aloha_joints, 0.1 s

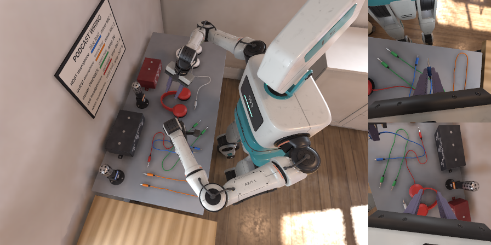R joints 67 57 -54 128 -107 102 12, 431 -240 1006, 31 1 -95, 73 -64 23, 46. L joints 82 16 -91 90 -86 97 -109, 388 54 900, -24 11 -96, 8 99 10, 13. Torso joints 385. Base. Camera 445 365 1854, -5 -45 -89, -99 15 -1
[1.436, 0.279, -1.587, 1.572, -1.494, 1.694, -1.903, 0.10, 1.167, 0.999, -0.947, 2.233, -1.866, 1.778, 0.207, 0.36, 0.385, 0.000, 0.000, 0.000]

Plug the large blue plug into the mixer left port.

[1.490, 0.322, -1.555, 1.655, -1.514, 1.670, -1.574, 0.00, 1.167, 0.999, -0.947, 2.233, -1.866, 1.779, 0.207, 0.36, 0.385, 0.000, 0.000, 0.000]
